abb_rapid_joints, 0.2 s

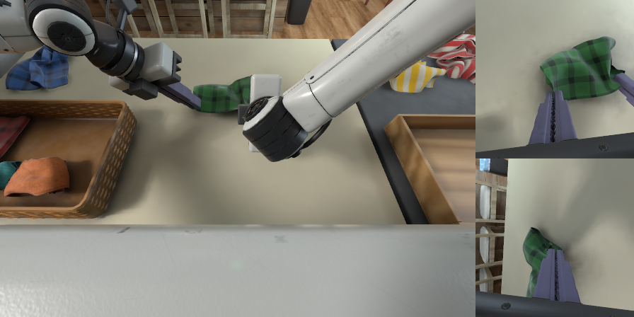R joints 123 6 -129 127 -131 73 45, 485 -46 805, 79 -1 -61, -61 1 -79, 2. L joints 106 52 -107 117 88 -50 62, 491 108 809, 34 -42 -84, -16 -91 39, 3. Torso joints 193. Base. Head 0 60. Camera 137 0 1145, 50 0 -87, 0 -100 0
T_ROB_R: MoveAbsJ [123.0,5.6,-128.8,127.0,-131.2,72.9,45.0], vmax, fine, tool0;
T_ROB_R: g_MoveTo 2.1;
T_ROB_L: MoveAbsJ [106.1,51.6,-107.2,116.7,88.5,-49.9,61.6], vmax, fine, tool0;
T_ROB_L: g_MoveTo 2.9;
Set_torso [192.6];
Set_base [0.0,0.0,0.0];
Set_head [0.0,59.9];

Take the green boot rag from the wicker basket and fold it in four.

T_ROB_R: MoveAbsJ [123.1,5.7,-128.6,126.9,-130.9,72.9,44.8], vmax, fine, tool0;
T_ROB_R: g_MoveTo 17.1;
T_ROB_L: MoveAbsJ [106.1,51.6,-107.1,116.5,88.7,-50.0,61.4], vmax, fine, tool0;
T_ROB_L: g_MoveTo 5.6;
Set_base [-0.1,0.0,0.0];
